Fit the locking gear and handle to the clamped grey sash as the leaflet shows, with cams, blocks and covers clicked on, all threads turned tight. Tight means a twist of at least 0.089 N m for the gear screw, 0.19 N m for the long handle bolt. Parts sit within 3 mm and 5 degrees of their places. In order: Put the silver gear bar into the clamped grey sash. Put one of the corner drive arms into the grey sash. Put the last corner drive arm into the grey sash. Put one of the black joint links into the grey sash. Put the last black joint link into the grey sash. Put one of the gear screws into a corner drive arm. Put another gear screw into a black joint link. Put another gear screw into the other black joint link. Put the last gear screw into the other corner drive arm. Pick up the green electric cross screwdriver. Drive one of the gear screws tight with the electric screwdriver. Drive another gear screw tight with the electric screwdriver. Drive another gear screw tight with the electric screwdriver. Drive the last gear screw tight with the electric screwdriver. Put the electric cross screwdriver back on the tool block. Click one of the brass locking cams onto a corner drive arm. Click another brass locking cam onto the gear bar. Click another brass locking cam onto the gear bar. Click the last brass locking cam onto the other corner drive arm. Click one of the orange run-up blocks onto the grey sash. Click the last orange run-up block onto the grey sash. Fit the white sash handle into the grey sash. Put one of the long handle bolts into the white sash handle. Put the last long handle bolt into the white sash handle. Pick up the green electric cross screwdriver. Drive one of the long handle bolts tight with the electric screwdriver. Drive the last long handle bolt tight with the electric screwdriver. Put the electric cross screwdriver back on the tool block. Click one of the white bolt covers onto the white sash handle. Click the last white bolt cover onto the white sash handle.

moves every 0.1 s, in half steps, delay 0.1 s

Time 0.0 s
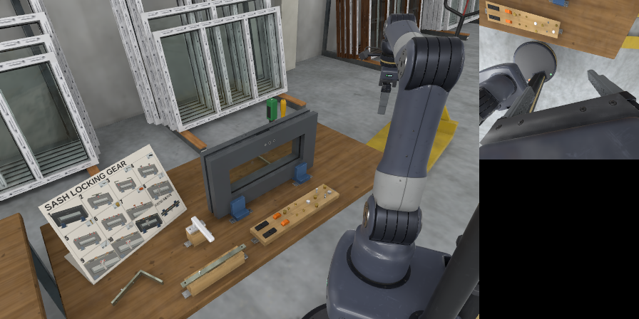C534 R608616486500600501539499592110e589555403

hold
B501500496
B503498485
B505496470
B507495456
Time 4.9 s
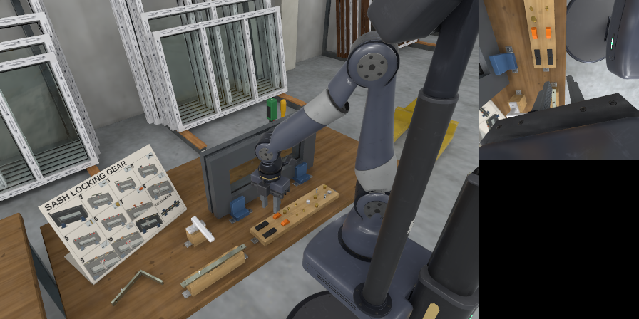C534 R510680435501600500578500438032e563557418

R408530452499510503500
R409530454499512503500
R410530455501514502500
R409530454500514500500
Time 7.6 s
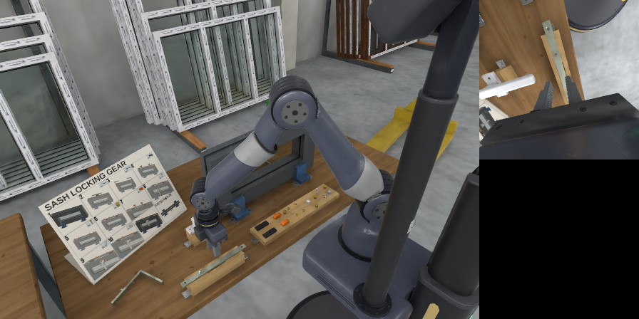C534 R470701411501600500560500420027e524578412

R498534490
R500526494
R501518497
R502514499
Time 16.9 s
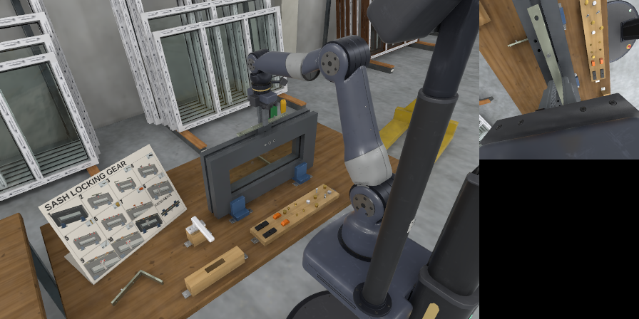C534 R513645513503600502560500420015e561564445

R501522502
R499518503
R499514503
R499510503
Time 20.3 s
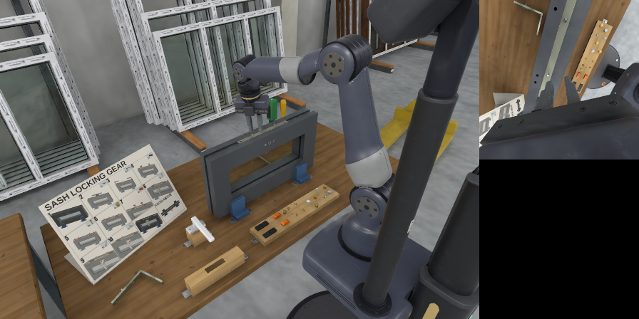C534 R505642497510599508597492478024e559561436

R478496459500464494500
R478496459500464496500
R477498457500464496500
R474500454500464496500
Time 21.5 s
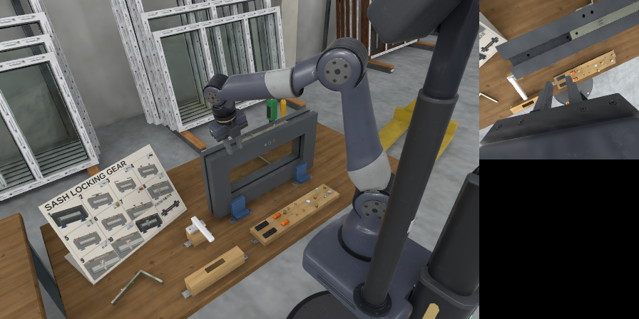C534 R486645469512597520580479556028e553561425

R474516465500464496500
R473516468500464496500
R471518468500464496500
R472520466500464496500
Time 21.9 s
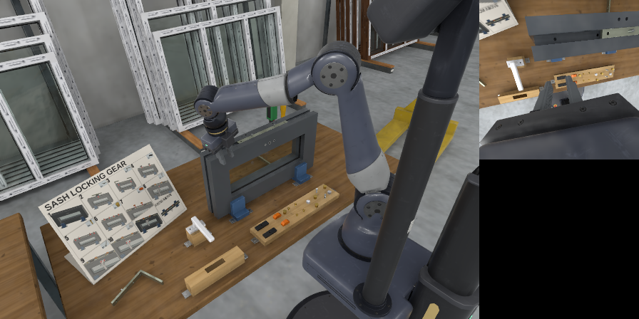C534 R479648461510597523560475576028e549562423

R473520468500466494500
R471522470502464493500
R471524470502464495500
R471524470500464496500
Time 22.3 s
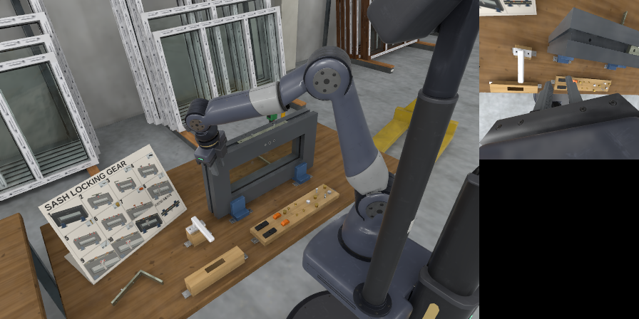C534 R472654454508596527536472589028e544564421

R471526470500464496500
R470528471500464496500
R470528473500464496500
R471528475500466494500
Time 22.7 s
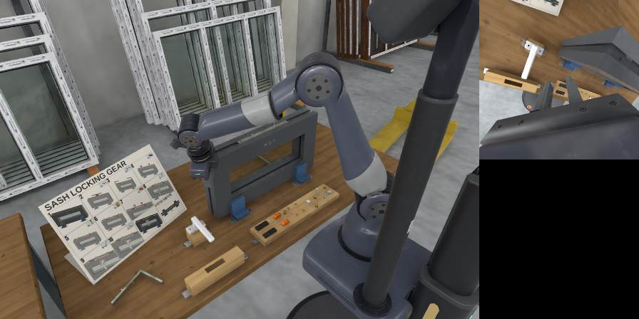C534 R466660447504596529509470595028e539567419

R474528476500464494500
R474526478500464496500
R472528477500464496500
R469532475502464495500
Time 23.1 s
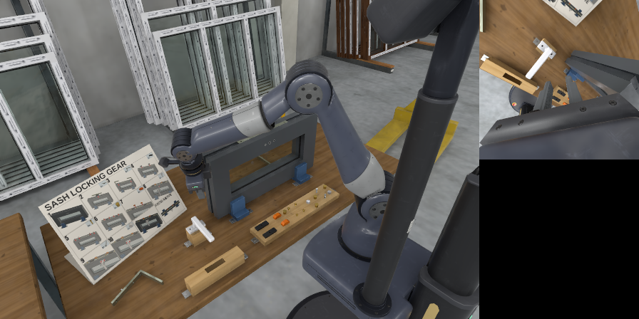C534 R459666442500595530481470594028e533571417

R469532475502464495500
R469530475500466496500
R471530479500464496500
R475528480500466496500
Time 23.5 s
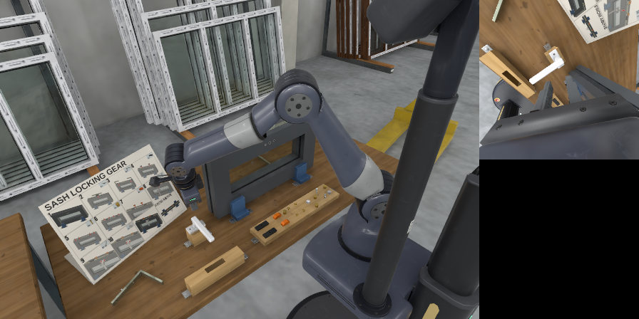C534 R452674436496595531455471584028e527575414

R487516488501480497500
R497504497
hold
hold
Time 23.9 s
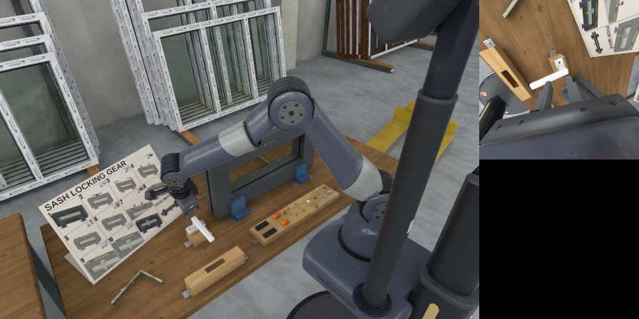C534 R449677434494595531444471578028e525577414

hold
hold
R503498501
R503498503
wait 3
R487514490501484497500
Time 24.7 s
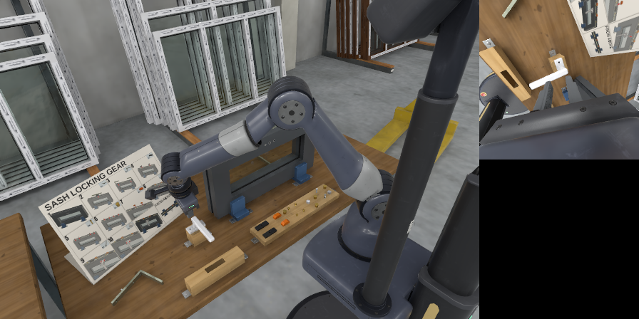C534 R449677435494595531445471578028e525577414

R473530480500470496500
R467536476500464494500
R468532478502464493500
R471530479502464495500
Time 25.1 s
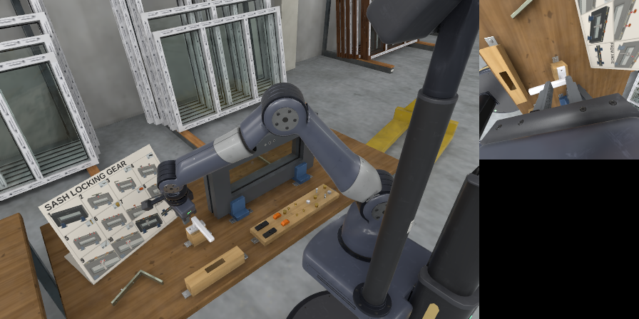C534 R443683430491595530428473564028e519582412

R472530478500464496500
R472528478500464496500
R473528480502464495500
R473528480502464495500
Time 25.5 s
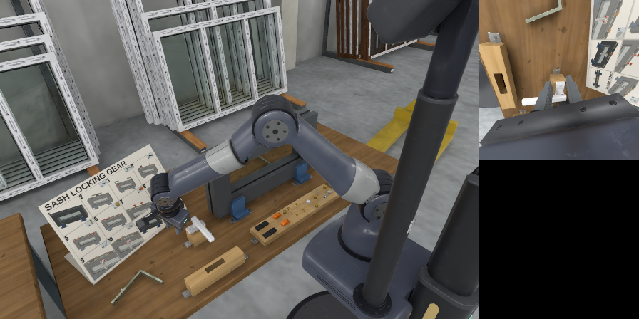C534 R436690426487595529412476541028e514588410

R473528480500464494500
R474526482500464494500
R474526482502464495500
R474526482502464495500
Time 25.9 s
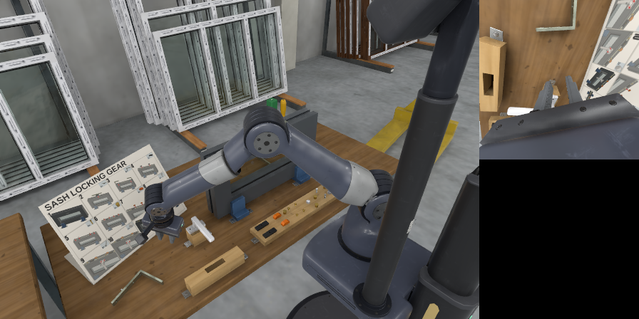C534 R430697422485595526403481515028e510594409

R476524481500464496500
R476522481500466496500
R476522481502464495500
R478522483502464495500
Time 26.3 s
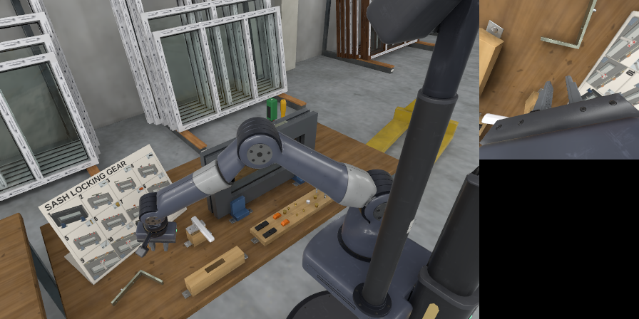C534 R424702417482596523402485487028e506601408

R479520485500466496500
R482520486500464496500
R482518486502464495500
R482516486502464495500
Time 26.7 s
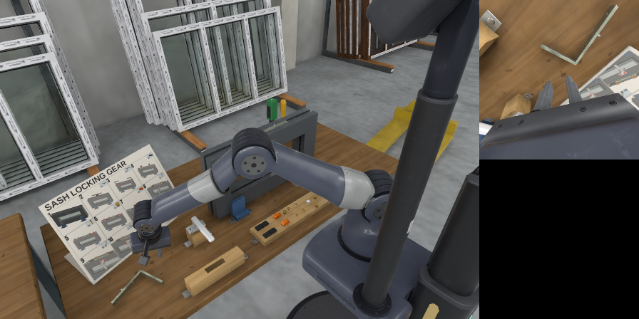C534 R419708414481596519409489461028e503607407

R484514487502464495500
R487512490502464495500
R490510491500464496500
R491508493500464496500
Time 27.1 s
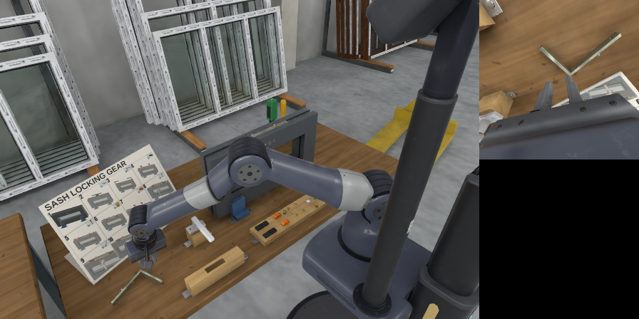C534 R415711411480597515423494437028e501611407

R493508492502464495500
R495508493502466493500
R496504495502466495500
R499502498501472497500
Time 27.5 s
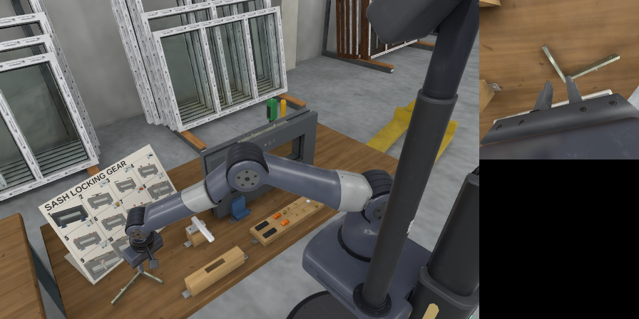C534 R413713409481598511442498418028e499615407

R501500497501480497500
R500500500
hold
R502498499500500500500
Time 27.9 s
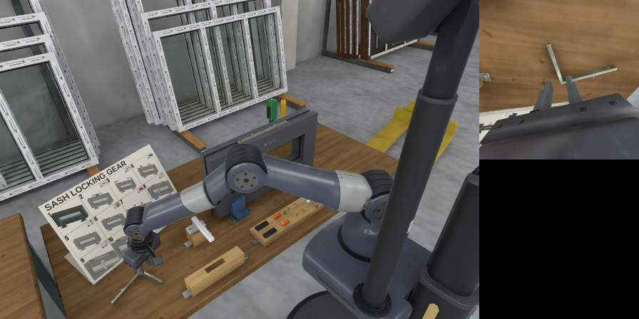C534 R413714409482598510453500412028e499616408

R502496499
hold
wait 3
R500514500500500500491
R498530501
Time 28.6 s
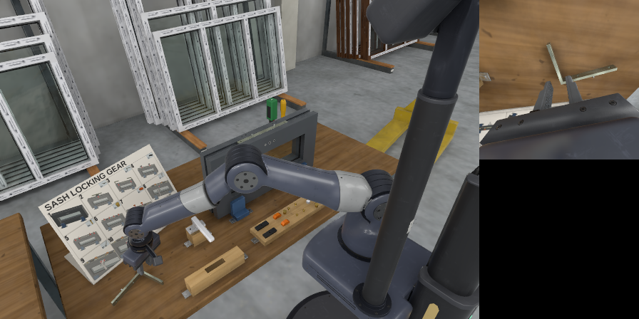C534 R413715409482598510453500412023e499617408

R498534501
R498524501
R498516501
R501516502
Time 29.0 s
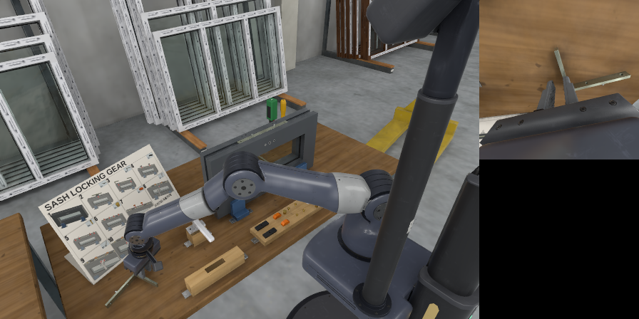C534 R412720409482598510453500412019e497621408

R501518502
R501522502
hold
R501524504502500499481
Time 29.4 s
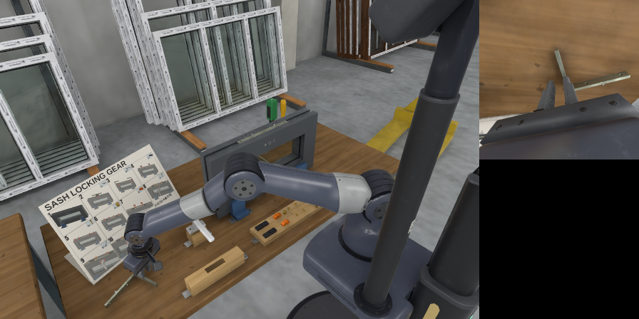C534 R412720409481598509453499412019e497622408

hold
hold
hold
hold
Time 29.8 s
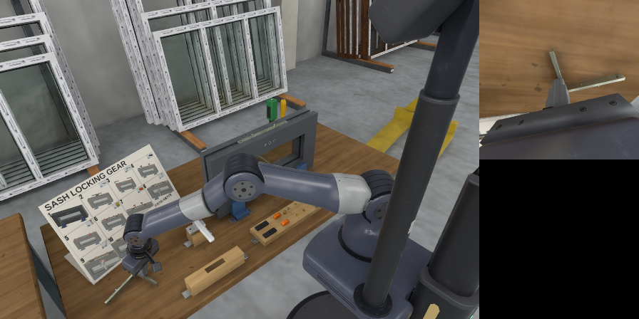C534 R411720408480598509453499412000e497622407

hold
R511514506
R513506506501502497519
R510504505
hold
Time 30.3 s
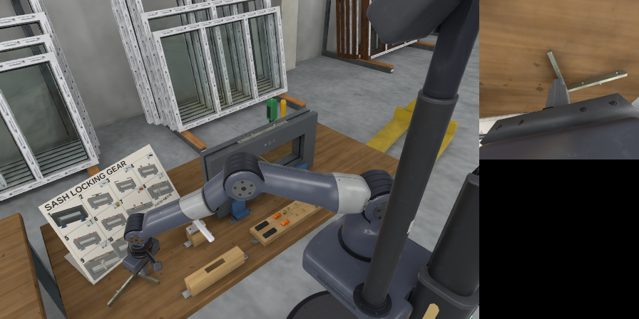C534 R412720410481598509452499412005e497621408

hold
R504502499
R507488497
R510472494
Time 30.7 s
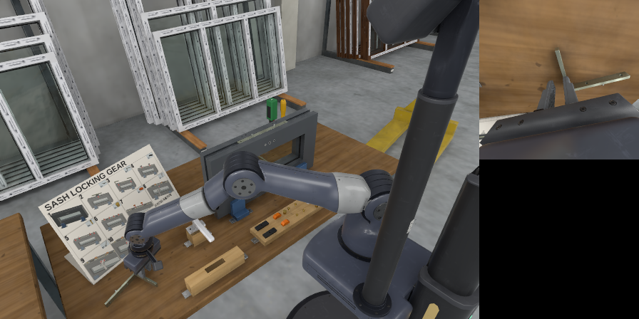C534 R412720409482598510452500412019e498620408

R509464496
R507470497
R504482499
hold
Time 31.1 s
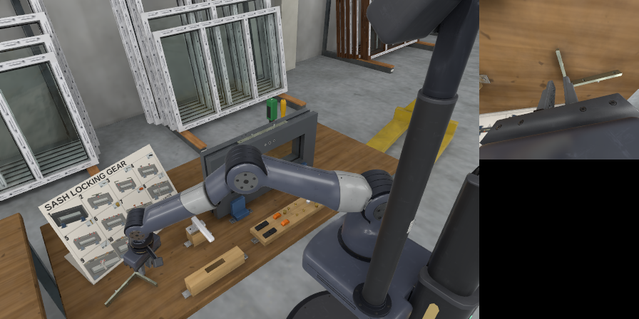C534 R413713408481598510452500412019e499615407

hold
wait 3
R496494495501500504509
R488492492505502509500
R486498491505502509500
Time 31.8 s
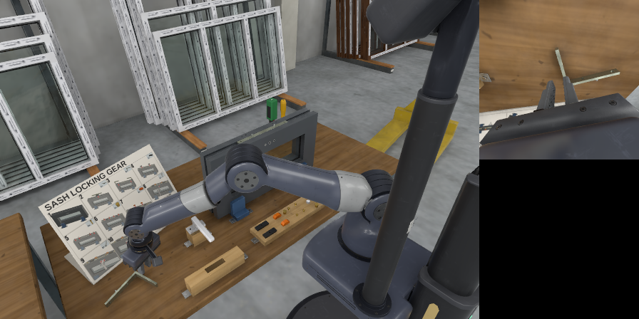C534 R412712408480597511452500412026e499615406

R489506494503502507500
R495506498
hold
hold
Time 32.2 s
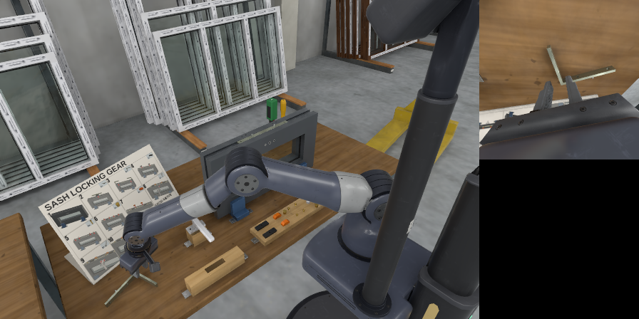C534 R410714407476596513451500413028e499616405

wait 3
R497514503500500500491
R492528507
R494532507
R495522504
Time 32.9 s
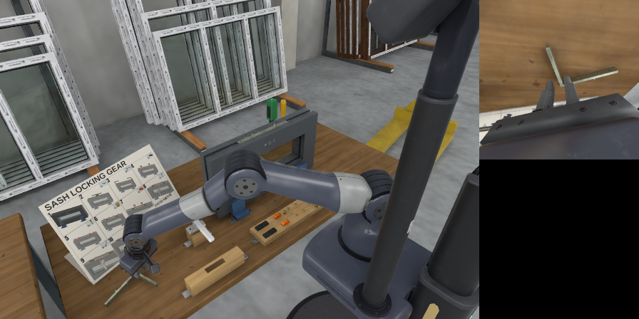C534 R409718408476596513451500413019e497621406

R496516501
R498510501
R501508502
R501506502
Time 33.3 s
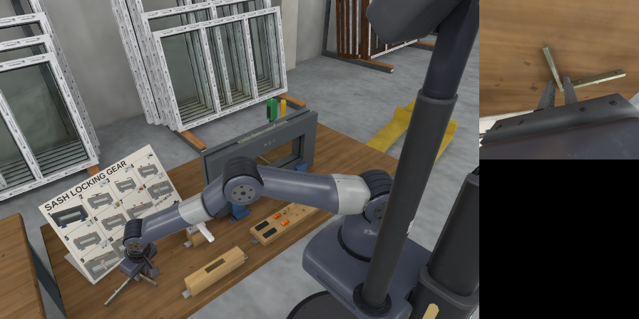C534 R408721408476596513451500413019e497624406

R500504500
hold
hold
R503498501500502500481
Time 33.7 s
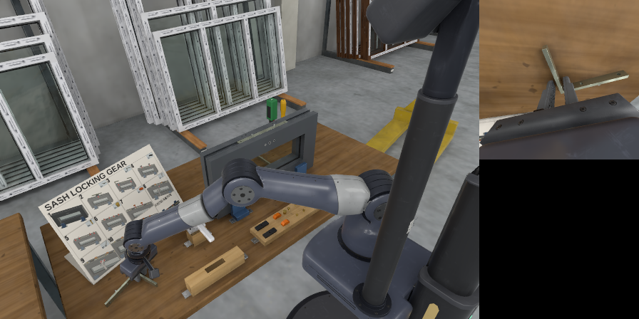C534 R408722408476596513451500413019e496625406

hold
hold
hold
hold
